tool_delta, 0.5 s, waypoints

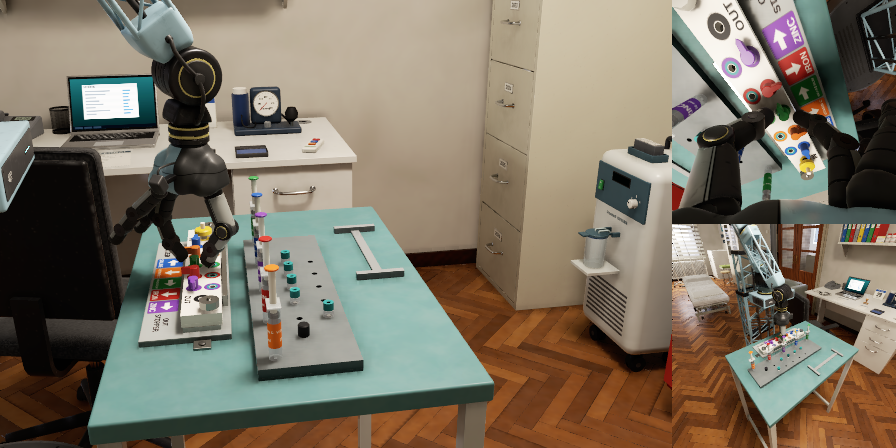R -230 403 1002, -5 100 3, -93 -6 35, 25, tips 0 -26 175, 30 123 158, 0 23 178, -30 121 160. Camera 466, 0 34 94, 100 1 0

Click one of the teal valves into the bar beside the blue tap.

R475479392500498545499t500501500i500501499m500499500r500502497
